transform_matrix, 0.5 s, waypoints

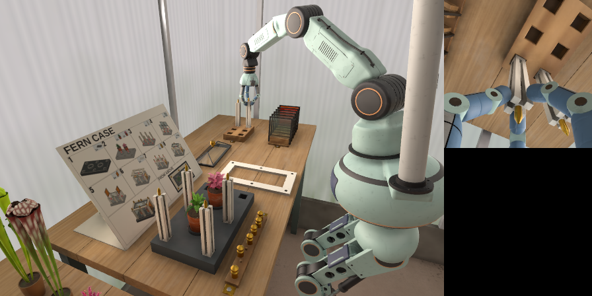R 493 -365 164, 0 -1 -100, 100 -1 0, 21, tips 0 -17 146, 17 9 146, -17 10 146. Base. Camera 99 879 504, 37 -83 -42, -92 -40 -2
matrix: 0.009 1.000 -0.002 0.493 1.000 -0.009 -0.006 -0.365 -0.006 -0.002 -1.000 0.164; gripper: 0.021; thumb: 0.000 -0.017 0.146; index: 0.017 0.009 0.146; middle: -0.017 0.010 0.146
base: 0.000 0.000 0.000

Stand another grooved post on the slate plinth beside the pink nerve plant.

matrix: 0.010 1.000 -0.003 0.493 1.000 -0.010 -0.005 -0.365 -0.005 -0.003 -1.000 0.188; gripper: 0.006; thumb: 0.000 -0.013 0.144; index: 0.011 0.006 0.143; middle: -0.010 0.006 0.143
